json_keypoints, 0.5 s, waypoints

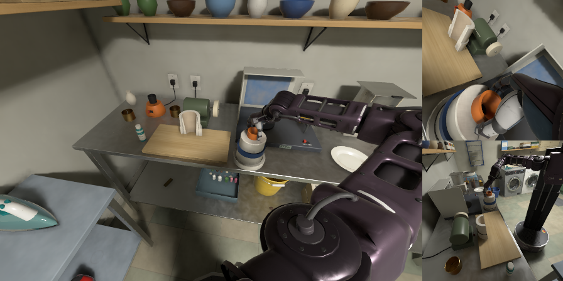R 374 -507 162, -3 -2 -100, 90 -43 -2, 62, tips 13 2 104, 20 76 105, 5 76 106, -8 34 51, -18 33 46. Base. Head -40 43. Camera 113 -57 573, 56 -47 -68, -64 -77 0
{"arm": {"points": [377.4, -504.9, 281.7, 337.5, -489.2, 162.4, 411.3, -524.5, 161.1], "thumb": [12.8, 1.6, 104.4], "index": [20.3, 75.9, 105.4], "middle": [5.0, 76.0, 105.6], "ring": [-8.2, 34.4, 50.7], "little": [-18.2, 33.5, 45.8]}, "base": [0.0, 0.0, 0.000], "head": [-0.699, 0.751]}

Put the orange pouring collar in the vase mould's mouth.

{"arm": {"points": [368.7, -495.0, 319.8, 322.0, -476.1, 200.6, 409.3, -517.8, 199.1], "thumb": [12.8, -5.4, 104.4], "index": [20.3, 83.9, 105.4], "middle": [5.0, 84.0, 105.6], "ring": [-8.2, 34.6, 54.7], "little": [-18.2, 33.5, 48.8]}, "base": [0.1, 0.2, 0.000]}
